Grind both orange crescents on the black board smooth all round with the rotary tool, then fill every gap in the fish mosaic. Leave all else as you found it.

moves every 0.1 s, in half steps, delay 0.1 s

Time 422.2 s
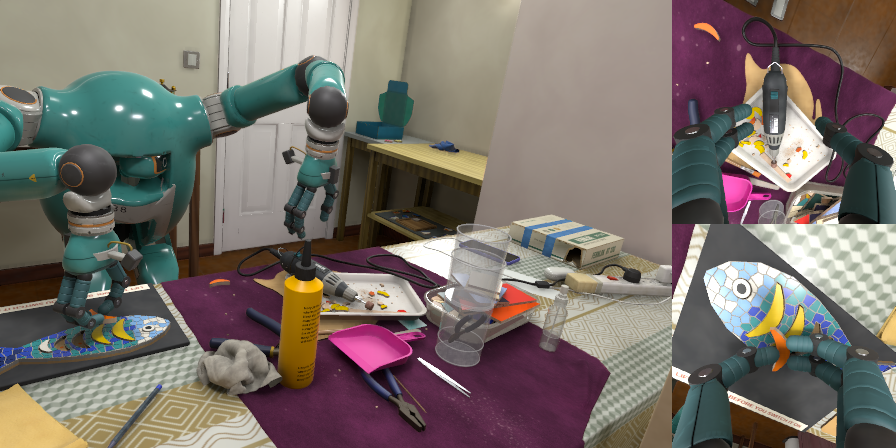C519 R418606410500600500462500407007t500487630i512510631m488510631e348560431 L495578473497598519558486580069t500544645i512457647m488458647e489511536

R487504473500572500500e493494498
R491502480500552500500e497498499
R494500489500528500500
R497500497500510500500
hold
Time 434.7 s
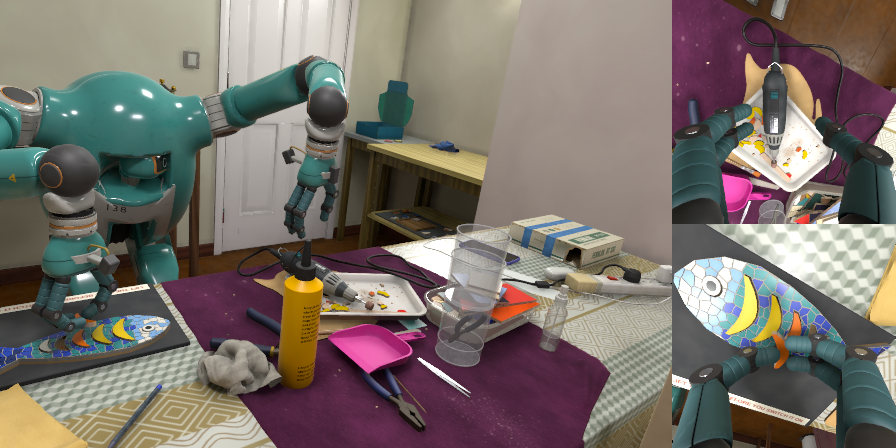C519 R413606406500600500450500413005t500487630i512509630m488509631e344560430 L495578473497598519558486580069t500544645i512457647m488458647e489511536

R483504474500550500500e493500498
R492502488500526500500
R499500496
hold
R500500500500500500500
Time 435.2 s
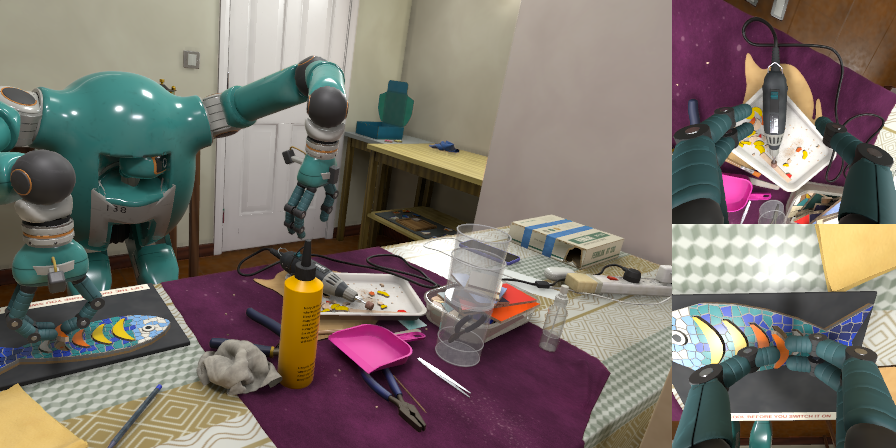C519 R409607400500600500420500440005t500487630i512509630m488509631e343560430 L495578473497598519558486580069t500544645i512457647m488458647e489511536

R500500500
R501494504500494500500
R505488509500480500500
R514488523500452500500
R522492535500426500500
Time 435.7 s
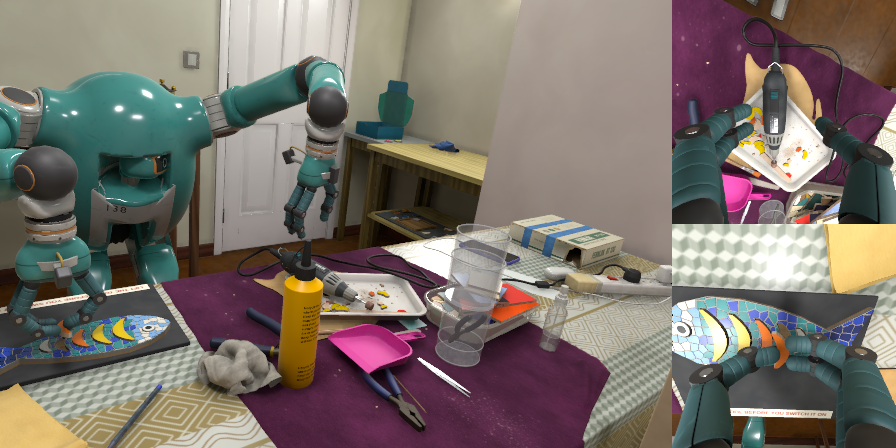C519 R410605402500600500427500432005t500487630i512509630m488509631e343560430 L495578473497598519558486580069t500544645i512457647m488458647e489511536

R526494540500412500500
R526494540498410501500
R527494542499410503500
R525494542501410502500e513488502
R526494540500410500500
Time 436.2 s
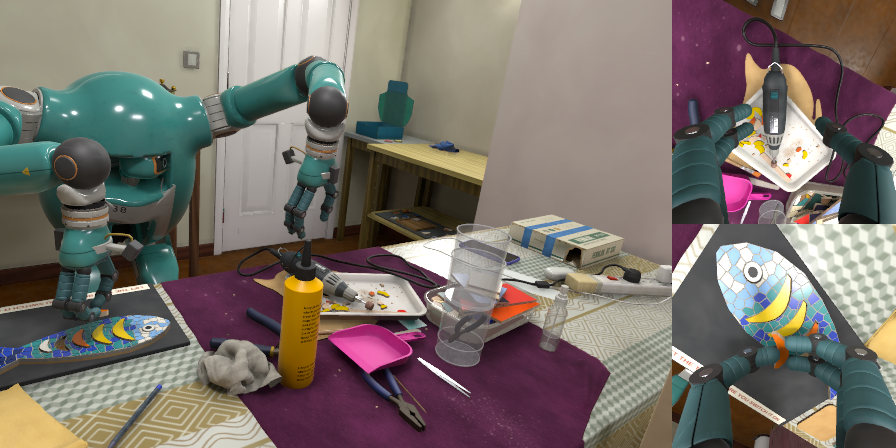C519 R416604411500600500491500400005t500487630i512509630m488509631e346559430 L495578473497598519558486580069t500544645i512457647m488458647e489511536

R526496540500410500500
R527498542501410502500
R524498540499410503500
R526498540498410501500
R526498540500410500500
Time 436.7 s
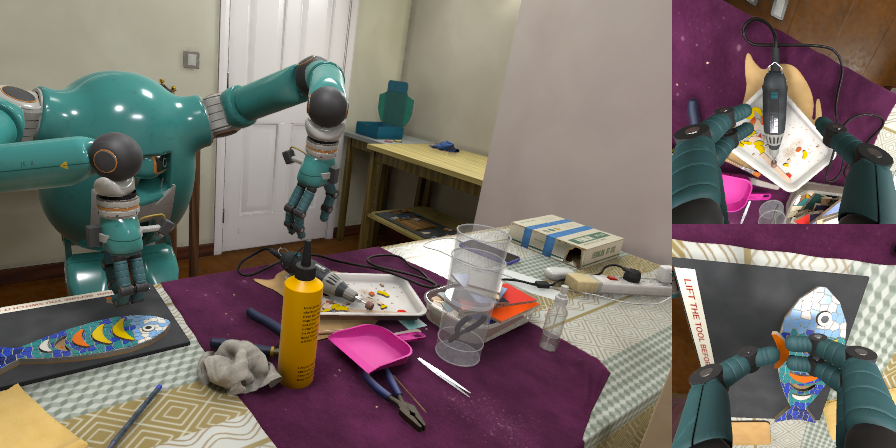C519 R423603422500600500568500426005t500487630i512509630m488509631e351557431 L495578473497598519558486580069t500544645i512457647m488458647e489511536

R524500540500410500500
R525502542500408500500e523492505
R526502540500410500500
R527502542498410501500
R524504540498412501500
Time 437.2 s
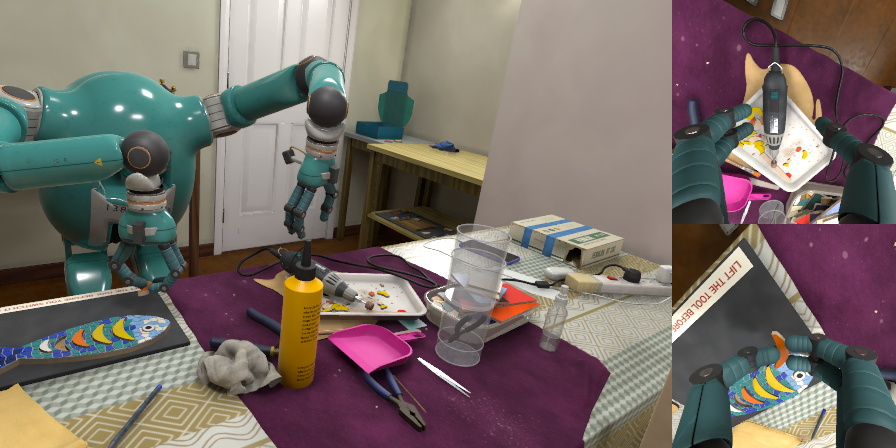C519 R431603434500600500599500510005t500487630i512509630m488509631e357556433 L495578473497598519558486580069t500544645i512457647m488458647e489511536

R526504540498410501500 L502502499
R526504540499410503500 L505508496
R527506542501410502500 L509518491498500501500
R526508540500410500500i500498499 L514532485
R526508540498410501500e523496511 L519540481497500499500
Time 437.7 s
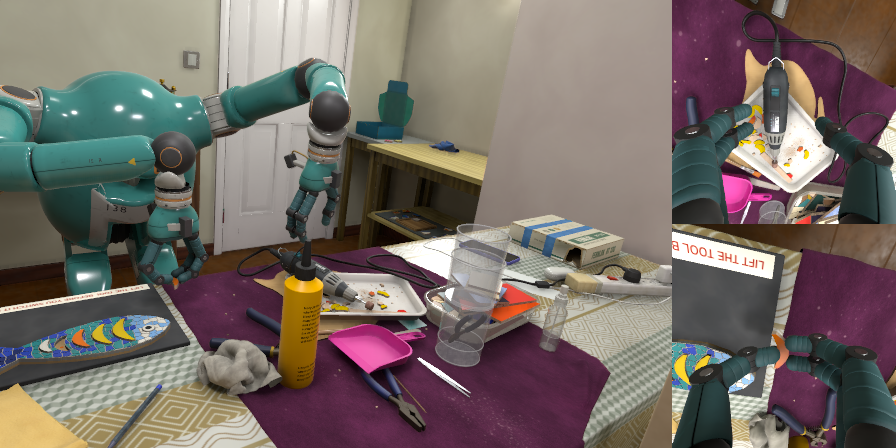C519 R438604445500600500559500581005t500487630i512509630m488509631e364556436 L496580472496598518558487580069t500544645i512457647m488458647e489512536

R526508540498410501500e525494513 L520542479496500499500
R524508540500410500500e525494513 L521542480496500499500
R524510540500410500500 L518542484
R526510540498410501500 L515538487497500499500
R525512538498416501500 L506532494
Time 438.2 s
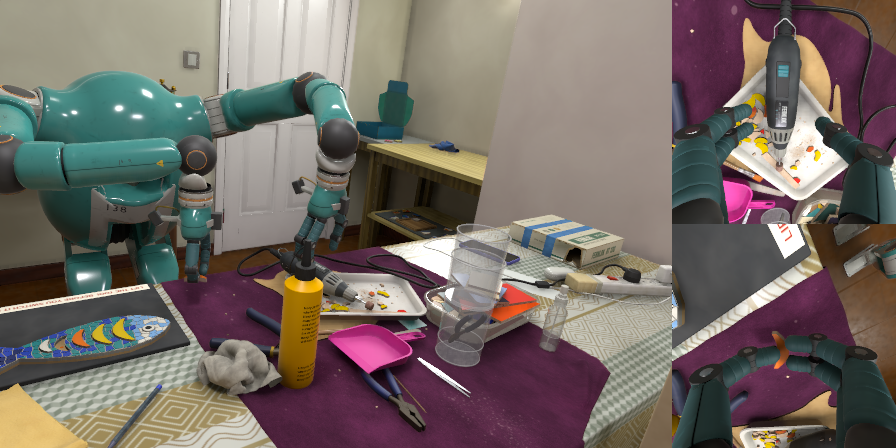C519 R444607456500600500479500598005t500487630i512509630m488509631e371555439 L501592467497599516558489581069t500544645i512457647m488458647e489520530

R521516533498426501500 L503528501
R514522523500446500500 L501526504
R509524514500468500500 L501526504
R504524505500486500500 L499526504
R501520502 L499524504
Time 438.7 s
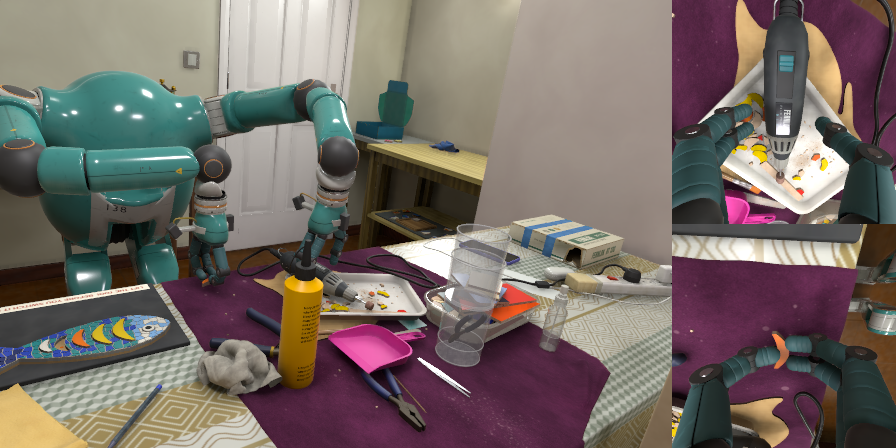C519 R449612463500600500434500575005t500487630i512509630m488509631e377557443 L502599467497599515558489581069t500544645i512457647m488458647e490524530

R500512500 L499520503
R500506500500500500500t500502499i500498499m500497498 L499514503t500496500i500504500m500504500
R500504500t500501500i500499500m500499500 L499508503t500495500i500505500m500505500
Rt500499500i500501500m500501500 Lt500495500m500505500
Rt500498500i500502500m500502500 Lt500495500i500505500m500505500
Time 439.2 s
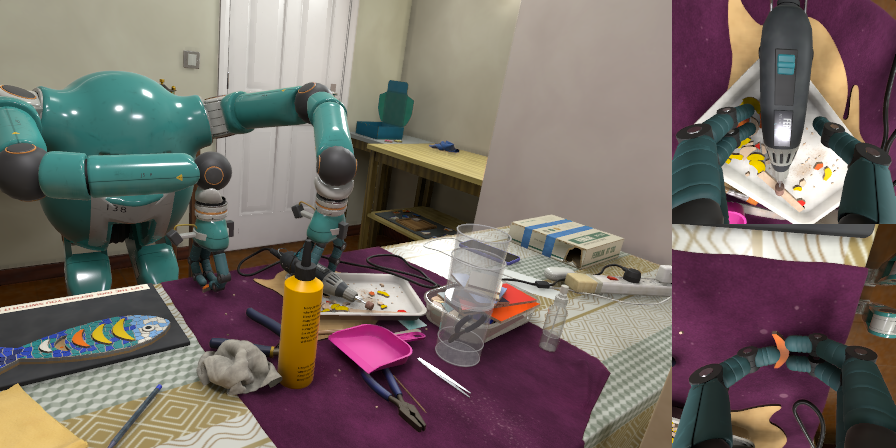C519 R449614463500600500434500575005t500487630i512509630m488509631e377559443 L502603468497599515558489581062t500540645i512460647m488461647e491525530

Rt500496500i500504500m500504500 Lt500495500i500505500m500505500
Rt500495500i500505500m500505500 Lt500495500i500505500m500505500
Ri500505500m500505500 Lt500495500i500505500m500505500
Rt500498500i500504500m500504500 Lt500495500i500505500m500505500
Lt500495500i500506500m500505500
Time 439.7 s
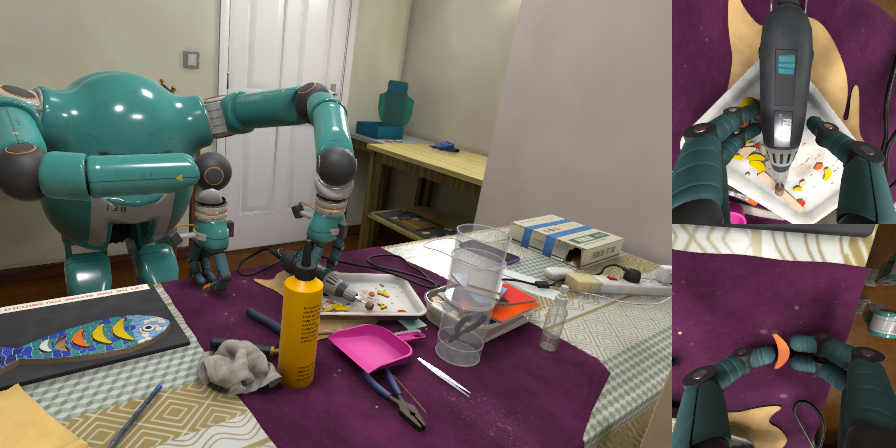C519 R449614463500600500434500575016t500482630i512515630m488515631e377559443 L502603468497599515558489581049t500533645i512467647m488468647e491525530

Lt500495500i500506500m500505500
Lt500495500i500501500m500505500
Lt500494499i500505499m500505499
Lt500482494i500515496m500514496
Lt500471488i500525492m500523492
Lt500468486i500527491m500526491
Lt500468486i500528491m500526491
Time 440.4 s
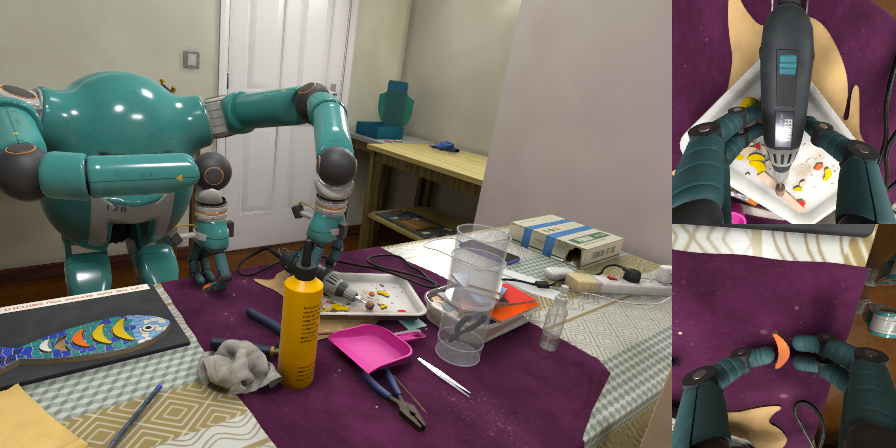C519 R449614463500600500434500575018t500482630i512516631m488517631e377559443 L502603468497599515558489581039t500528645i512471647m488472646e491525530

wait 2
R500488500 L500490500
R498476501 L500480500
R498462501500504500500 L503468509
R497452499501512497500t500497500i500504500m500503500 L507462527
R493444498501528491500t500489501i500512500m500512500 L521466565
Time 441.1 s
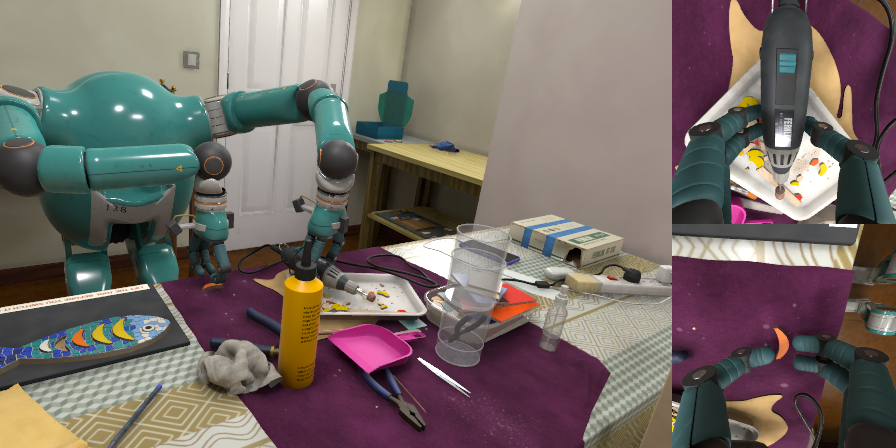C519 R449608463500600500436500576018t500482630i512516631m488517631e377557443 L502599469497599515558489581039t500528645i512471647m488472646e491524531

R488440496504546486500t500483503i500520506m500520506e470474478 L531476599e537462597
R483440493505560484500t500481511i500521515m500521515 L534470615497496505500e537462612
R483440493507566483500t500475514i500523514m500523513 L528458611497492511500
R483442493511568482500t500472511i500528509m500528509 L525440601497488518500
R483444493511566482500t500471505i500524503m500525503 L521430594497484522500
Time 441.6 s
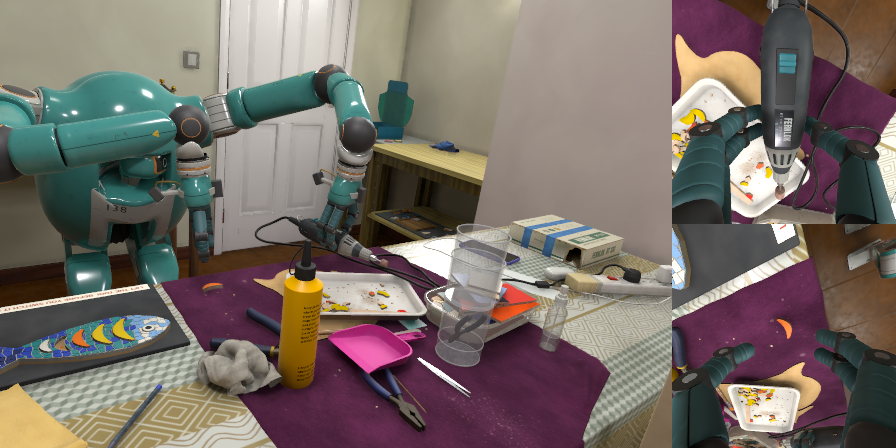C519 R445592461514599500479503598074t500454643i512545645m488545645e370551438 L510590495492599513555494583039t500528645i512471647m488472646e500515556

R482446491513566481500t500479502i500524501m500524501 L516422579494478527500
R482446491516566480500t500485500m500515500 L508422563494472534500
R482448491519566481500t500492500i500509500 L503424546492468540500
R483450493522566482500 L499426534492464545500
R483454493523564482500t500499500 L494428525490462547500
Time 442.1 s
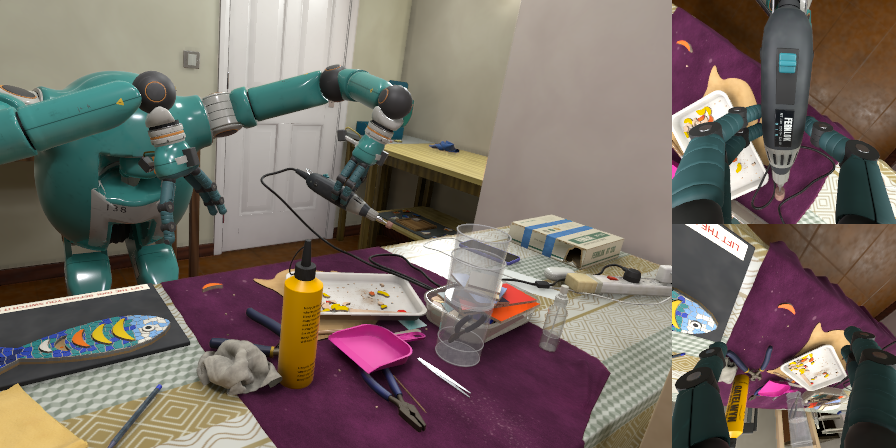C519 R441578459531595499539488591126t500425646i512574647m488574647e360548433 L512571513461592501532513594039t500528645i512471647m488472646e502515579

R482456491523562482500e465492489 L490430520490460547500
R482458491527562480500e463492489 L488432515489458550500
R483458493529562480500 L484434509489458550500
R483464493531560479500 L478440503489460550500
R483466493533560479500 L473444494489460550500
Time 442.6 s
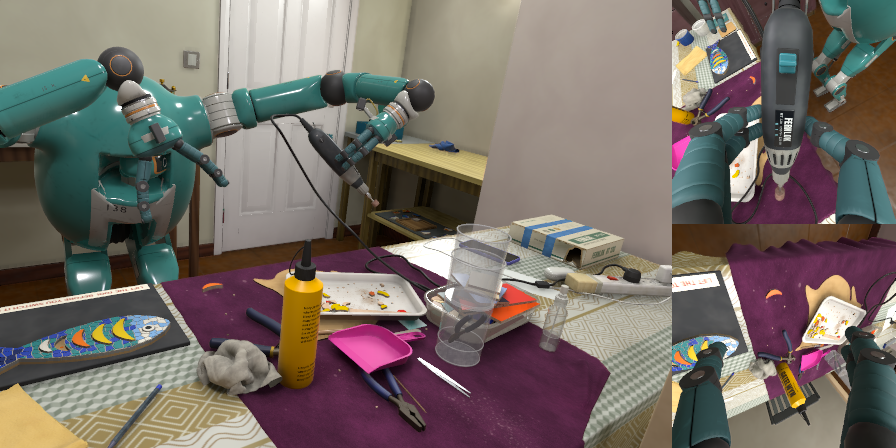C519 R437566457547588498577460549126t500425646i512575647m488574647e350547430 L508553516430565472486526596039t500528645i512471647m488472646e502518590

R482468491535558480500 L465450484490462547500
R483470493537556479500 L455458473490464546500
R483476493539554479500 L443468456490466541500
R482478491542554480500 L433478438492468539500
R482478491544552479500 L422486423491472535500
